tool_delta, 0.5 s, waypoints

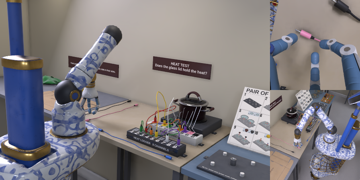R -235 537 1586, 2 100 2, 66 -3 75, 39, tips 0 -46 147, 16 9 147, -16 9 146. Base. Camera 590, 1 24 97, 100 -4 0

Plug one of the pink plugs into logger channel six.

R501498522500500497501t500499500i500500500m500500500 B500500500
